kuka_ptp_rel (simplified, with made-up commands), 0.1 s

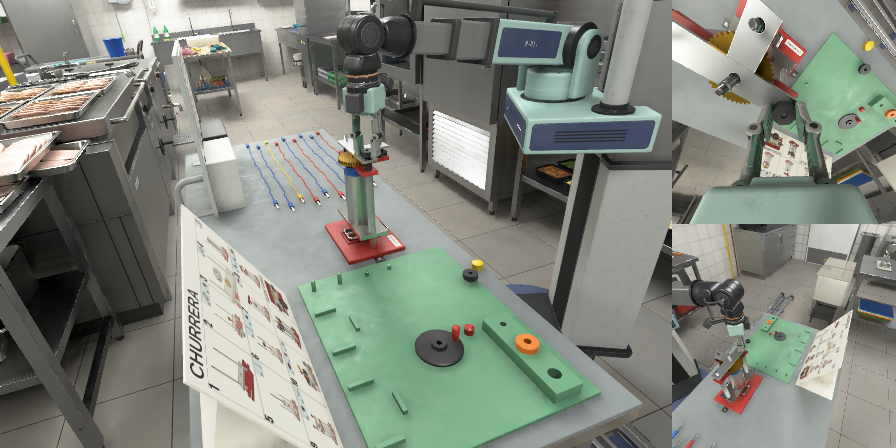R joints -42 99 85 85 0 -99 154, 510 417 266, 0 0 -100, -93 38 0, 29. Torso joints 703. Base. Camera 372 1265 568, 22 -84 -49, -97 -20 -9

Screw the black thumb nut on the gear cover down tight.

GRIP(0.0)
